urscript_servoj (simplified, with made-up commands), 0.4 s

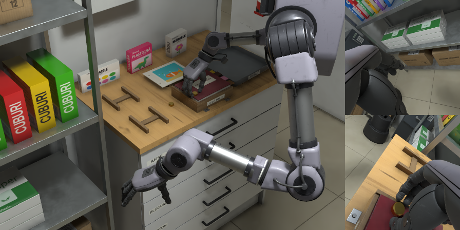R joints -17 35 101 60 -56 -48, 353 -374 74, -1 0 -100, 71 71 -1, 29, tips 15 25 124, 22 69 126, 5 69 126, -11 40 66, -27 37 59. L joints -20 23 123 14 -65 14, 381 347 179, 0 0 -100, -100 0 0, 96, tips 15 12 123, 26 -105 124, 5 -106 125, -16 -106 122, -40 -102 103. Torso joints 781. Base. Camera 112 1356 1239, 15 -79 -59, -98 -19 0
right: servoj([-0.2923, 0.6041, 1.7649, 1.0475, -0.9754, -0.8433])
right: rq_move(178)
right: set_thumb([0.015, 0.025, 0.124])
right: set_index([0.022, 0.069, 0.126])
right: set_middle([0.005, 0.069, 0.126])
right: set_ring([-0.011, 0.040, 0.066])
right: set_little([-0.027, 0.037, 0.059])
left: servoj([-0.3453, 0.4039, 2.1465, 0.2422, -1.1297, 0.2391])
left: rq_move(0)
left: set_thumb([0.015, 0.012, 0.123])
left: set_index([0.026, -0.105, 0.124])
left: set_middle([0.005, -0.106, 0.125])
left: set_ring([-0.016, -0.106, 0.122])
left: set_little([-0.040, -0.102, 0.103])
set_torso([0.781])
set_base([0.000, 0.000, 0.0000])

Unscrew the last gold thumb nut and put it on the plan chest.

right: servoj([-0.3961, 0.3171, 1.8447, 0.1226, -0.8108, 0.2819])
right: rq_move(177)
right: set_thumb([0.015, 0.024, 0.125])
right: set_index([0.022, 0.068, 0.126])
right: set_ring([-0.012, 0.040, 0.065])
right: set_little([-0.027, 0.038, 0.060])
left: servoj([-0.3440, 0.4026, 2.1460, 0.2400, -1.1300, 0.2380])
set_base([0.000, 0.000, 0.0001])
